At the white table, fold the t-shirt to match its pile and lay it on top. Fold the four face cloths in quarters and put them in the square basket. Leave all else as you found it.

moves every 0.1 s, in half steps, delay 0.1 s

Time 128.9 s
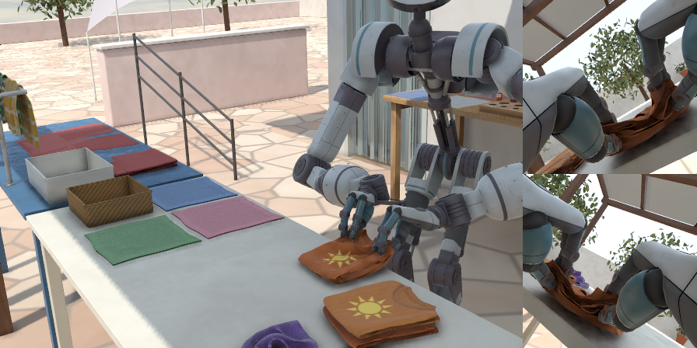C518 R553673649461561431470421447005t521539654i530564655m505565655e539677807 L569671625433561458552579533003t521464653i528441653m505441654e727622654

Lt503474492i502514494
Lt504473491i503515493m501506496
Lt504472491m501507496
Lt504472491i502517493
Lt504471490i503518492
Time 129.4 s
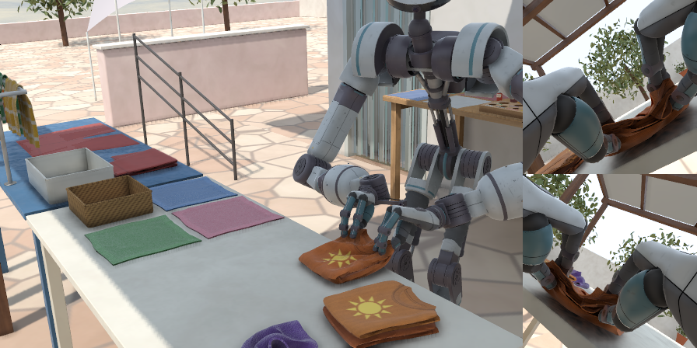C518 R553673649461561431470421447005t521539654i530564655m505565655e539677807 L569671625433561458552579533002t520463653i526440654m506441653e727622654

Lm500508496
Lt503469489i499518491
Lt504468488m501508495
Lt504468488i500520490m502508495
Lt504467488
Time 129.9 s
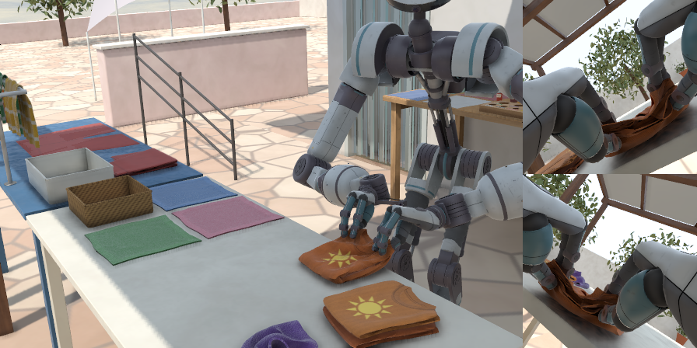C518 R553673649461561431470421447005t521539654i530564655m505565655e539677807 L569671625433561458552579533002t522463653i530440654m506442653e727622654

Li499521490m501509495
Lt504466487i499522489
Lt504465487i499523489
Lt504464486m500510494
hold
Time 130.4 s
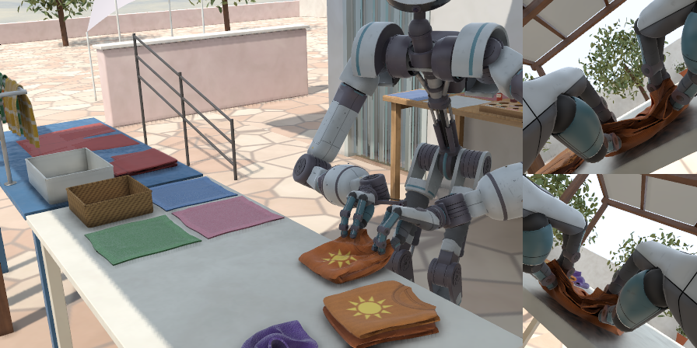C518 R553673649461561431470421447005t521539654i530564655m505565655e539677807 L569671625433561458552579533002t522463653i530441654m508441654e727622654

hold
hold
hold
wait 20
R495488498502500499500 L495488498
R492474497 L492474497501500497500
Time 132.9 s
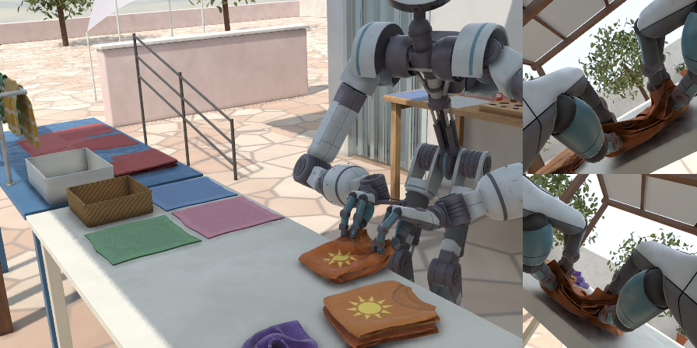C518 R553671649461562432469422446005t521539654i530564655m505565655e538676806 L568670625434562458552579533002t522463653i530441654m510441653e727621654

R489466494504500498500e481488486 L489466494503500497500
R487466495e478484483 L486464493503500497500
R484462492504500498500e478484483 L482462492
R481460491504500498500t505544482e479482481 L481460491503500497500
R480460489505500496500e478480479 L478460490502500495500
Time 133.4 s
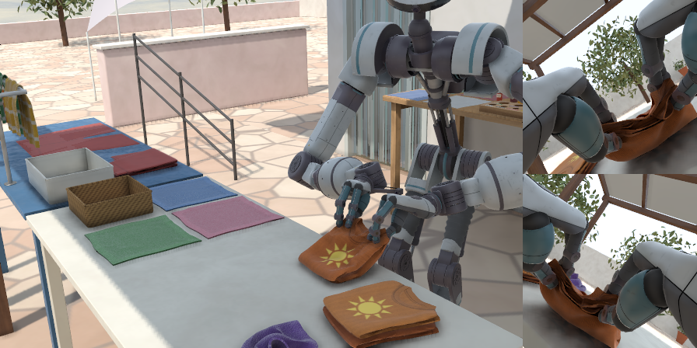C518 R549662647462564434468423444005t521539654i530564655m505565655e533673802 L565661623435565459554576535002t522463653i530441654m510441653e725617651

R477458486505500496500e475478476 L475458487502500495500
R472460484506500498500 L472460484504500494500
R466460482507500497500 L468460481504500494500
R463458479507500495500 L463458479504500494500e467472477
R462458477507500495500 L460458478504500494500e466468475
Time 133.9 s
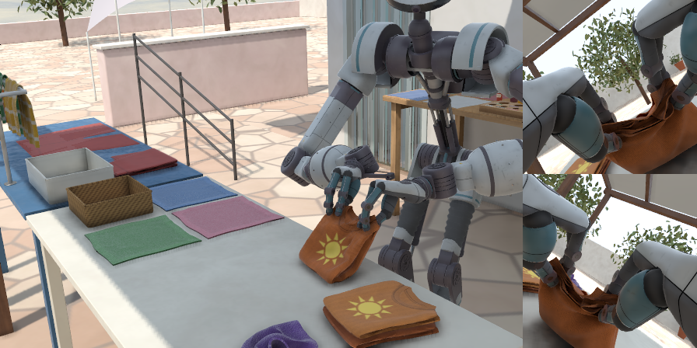C518 R540650642464570438465428440005t522539655i530564655m505565655e526666795 L555649618439570462559572537002t522463653i530441654m510441653e718611645

R460456478507500497500 L461456475504500494500e462468477
R464456476507500497500 L463456474504500494500e465468478
R468450470507500495500 L466448471504500494500
R473448466507500495500e476460454 L470448465503502492500
R477446460506502498500e481458449 L476446458502502495500
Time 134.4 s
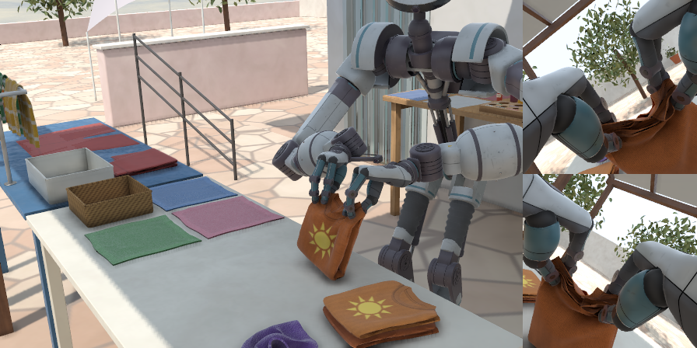C518 R531637634467575442463433435005t522539655i530564655m505564655e519656784 L546636610443574465563567539002t522463653i530441654m510441653e709601639

R482452456506502498500 L481452454504502494500
R485462454506502498500 L484460452
R490472454504502498500 L487472449501502497500
R494480450504502498500 L490484446501502497500
R498484444502504499500e513476447 L495484441501502497500
